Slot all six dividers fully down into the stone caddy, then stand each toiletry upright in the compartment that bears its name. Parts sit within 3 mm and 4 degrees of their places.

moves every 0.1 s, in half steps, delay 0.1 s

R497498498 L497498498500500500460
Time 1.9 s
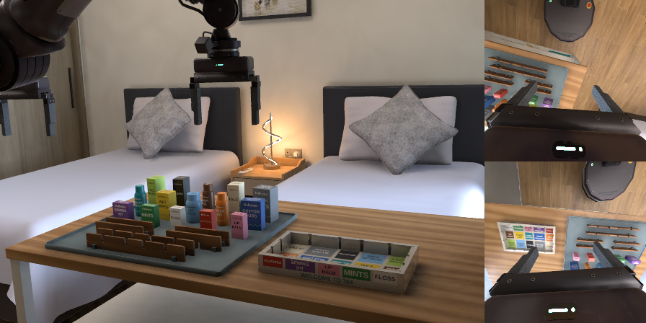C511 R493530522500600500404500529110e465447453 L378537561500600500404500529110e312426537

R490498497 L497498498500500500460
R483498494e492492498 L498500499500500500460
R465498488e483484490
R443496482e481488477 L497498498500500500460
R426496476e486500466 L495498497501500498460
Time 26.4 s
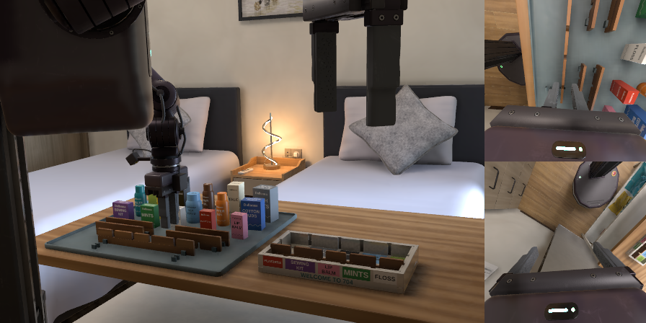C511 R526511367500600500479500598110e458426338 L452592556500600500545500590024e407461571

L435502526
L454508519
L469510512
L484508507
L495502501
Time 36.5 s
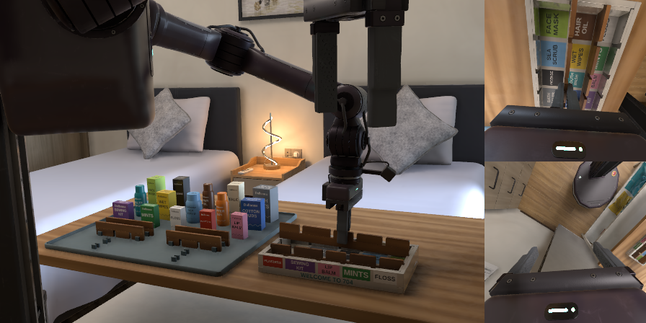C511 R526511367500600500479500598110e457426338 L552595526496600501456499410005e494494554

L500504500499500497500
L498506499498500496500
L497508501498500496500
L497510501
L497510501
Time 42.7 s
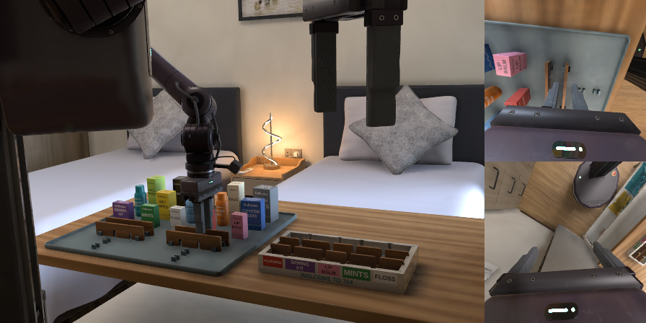C511 R526511367500600500479500598110e458426338 L476597555500600500455500411024e426476579

L498528499
L498518499500500500476
L498510499
L498504499
hold
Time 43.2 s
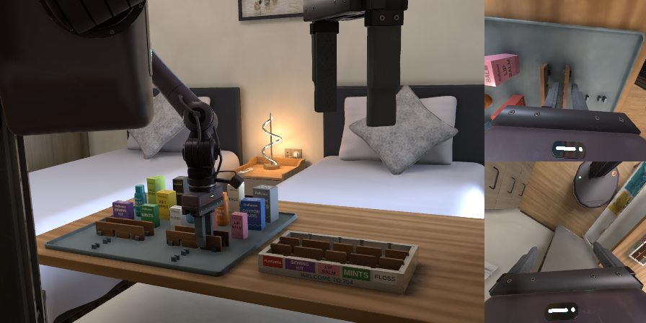C511 R526511368500600500479500598110e458426338 L476604555500600500455500411024e431479579

L498500499
hold
hold
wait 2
L498486499
L498470499
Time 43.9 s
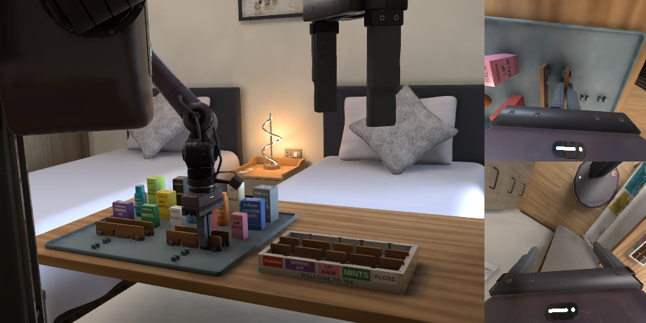C511 R526511367500600500479500598110e458426338 L476604555500600500455500411005e430479579

L504456498
L509448496500498500500
L520452494500488500500
L526464492499478502500
L534474490501470503500
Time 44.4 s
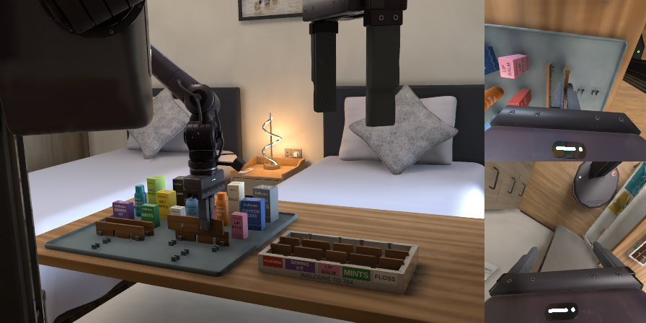C511 R526511367500600500479500598110e458426338 L480592554500600500461500408005e427476579

L539480489501466503500
L541486490502466501500
L539490489500464500500
L539492489500464500500
L539496489501464503500e550512502
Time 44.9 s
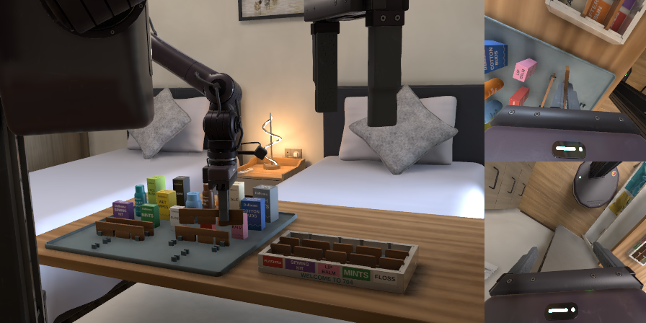C511 R526511368500600500479500598110e458426338 L491588552499600500493500400005e436480580

L541498487501464503500e550508502
L542496488500464500500
L539498489500464500500
L539498489499466502500
L538498488499466502500
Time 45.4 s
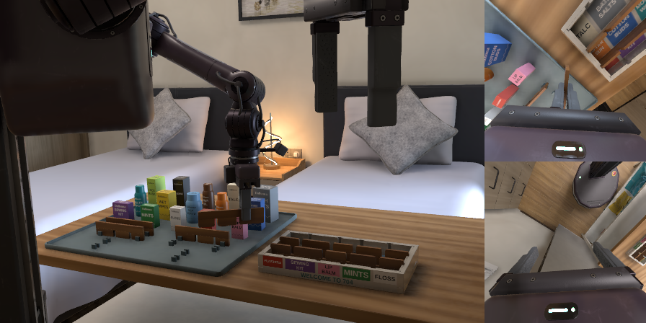C511 R526511367500600500479500598110e457426338 L503588549497600499527500404005e448483579

L541498487500464500500
L539498489500464500500
L539496489499464502500
L541496487499464502500
L541498487500464500500
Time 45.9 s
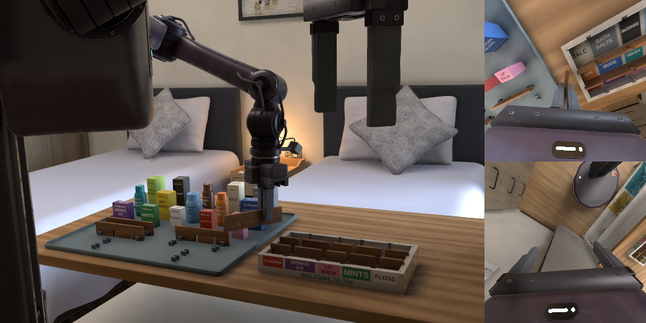C511 R526511367500600500479500598110e457426338 L513587546497600497555500417005e457485578

L539498489500466500500
L539498489499466502500
L539498489499466502500
L537498489500466500500
L531500491500472500500
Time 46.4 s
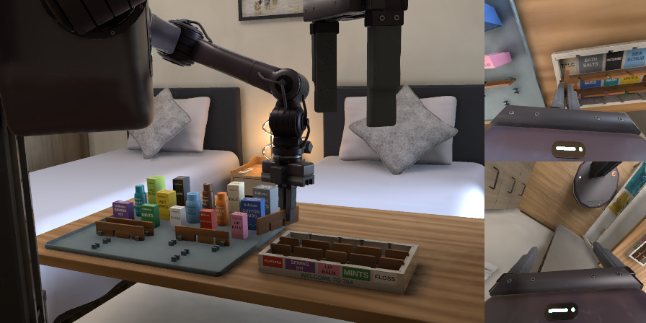C511 R526511367500600500479500598110e457426338 L526587542497600495582500442005e468488574

L525502494500478500500
L520506494498486499500
L515510495498494499500
L507516497500498500500
L500518500
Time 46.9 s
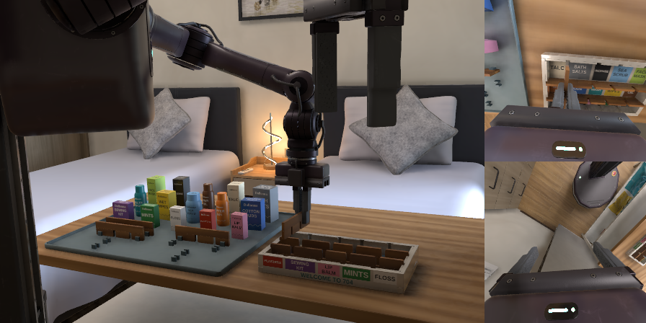C511 R526511367500600500479500598110e457426338 L532589540497600494589500455005e472491571

hold
L498502499
hold
hold
L497498501
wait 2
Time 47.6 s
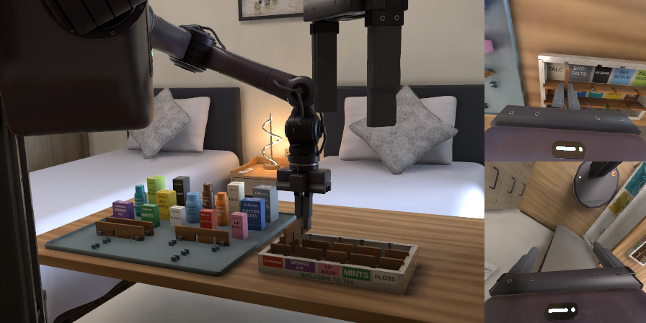C511 R526511367500600500479500598110e457426338 L532591540497600494589500455005e473491571

hold
L497500501
L497504501
L497508501
L500508500e509496496
L500508500
L498506499
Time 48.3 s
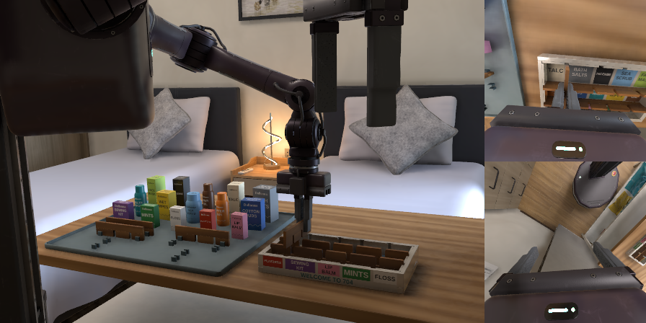C511 R526511367500600500479500598110e457426338 L533593541497600495589500455005e474491570

L497508498
L497508501
L499506502
L501504503
L501502503
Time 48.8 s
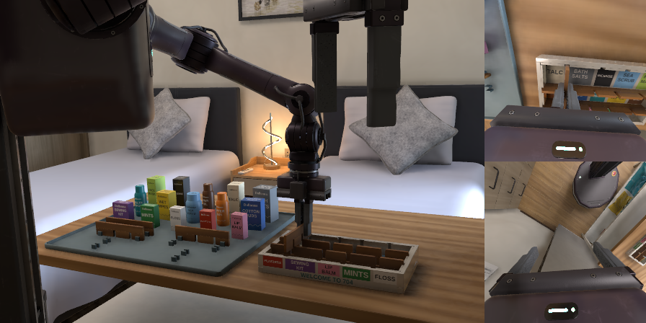C511 R526511367500600500479500598110e457426338 L533596541497600494589500455005e474492570

L499502502501498498500
L499504502504498498500
L499506502507500497500
L497508501507500497500
L497508501504500498500
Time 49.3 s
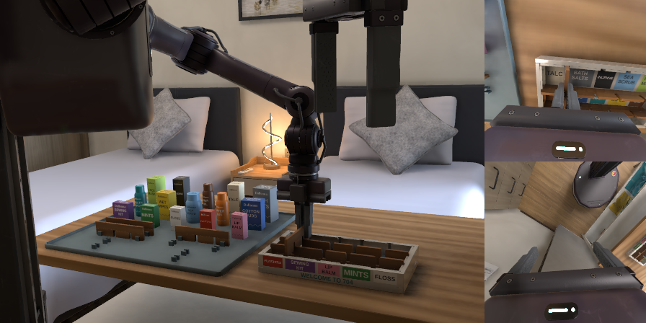C511 R526511367500600500479500598110e457426338 L533597541499600498590500456005e474493570

L498510499504500498500
L498510499
L498510499
L497508501
L497508501
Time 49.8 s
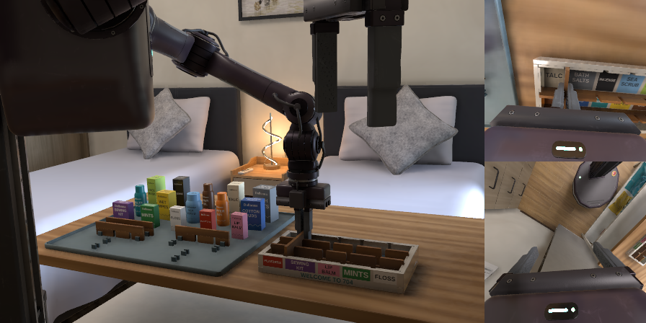C511 R526511367500600500479500598110e457426338 L533600541500600500590500456005e474494569

L498510499
L498510499
L497508501
L497506501
L498504499
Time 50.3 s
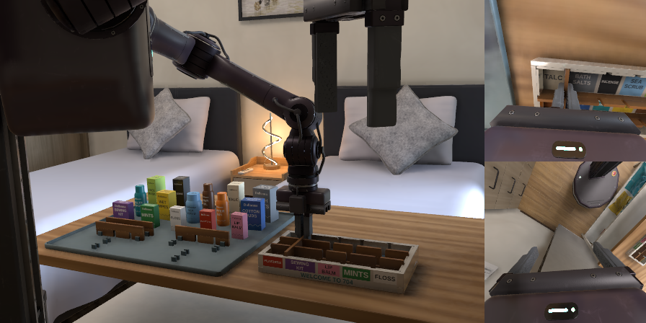C511 R526511367500600500479500598110e457426338 L533602541500600500590500456005e475495568

hold
hold
hold
L498502499500500500519
hold
L498500499
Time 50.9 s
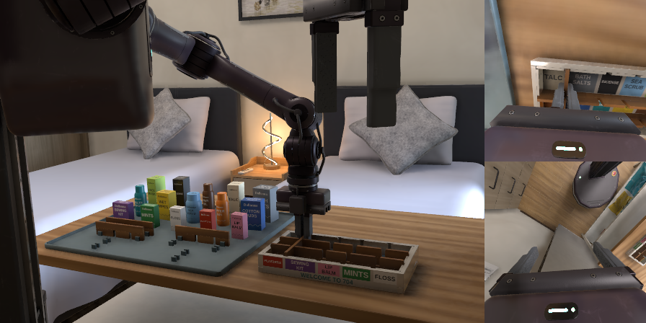C511 R526511367500600500479500598110e457426338 L533603541500600500590500456012e475495568

hold
L497498501
hold
hold
hold
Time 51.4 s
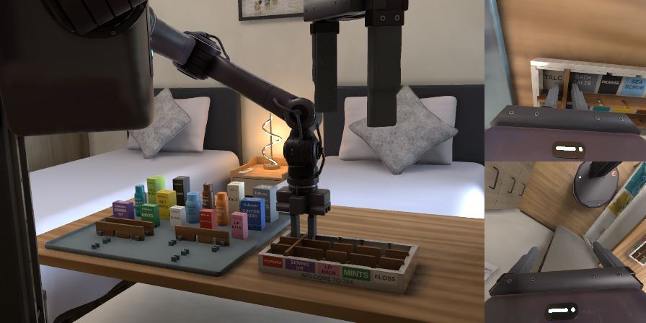C511 R526511367500600500479500598110e457426338 L533603541500600500590500456024e475495568

hold
L498484499
L498468499
L496452502
L491448504
L482460506500494500500
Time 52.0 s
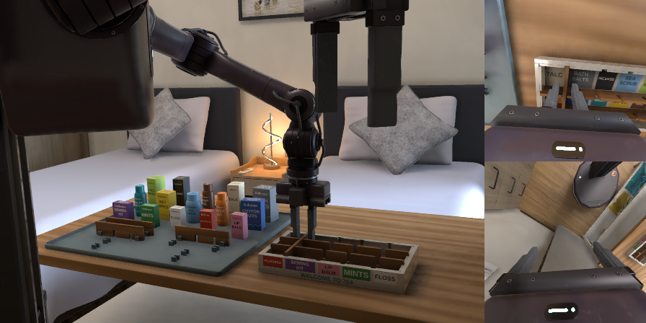C511 R526511367500600500479500598110e457426338 L532595541500600500590500456024e472491571

L472478511500486500500
L461488518500476500500
L452494522500468500500
L449498523500466500500
L446500524500464500500
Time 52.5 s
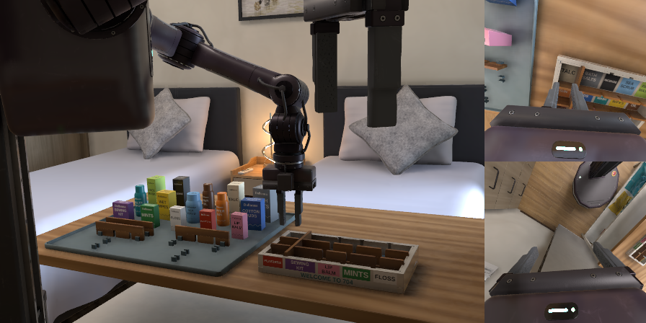C511 R526511367500600500479500598110e457426338 L523590545500600500597500475024e462489576

L446502524498464499500
L446502524497464501500
L446500524499464502500
L446500524500462500500
L448500525500462500500
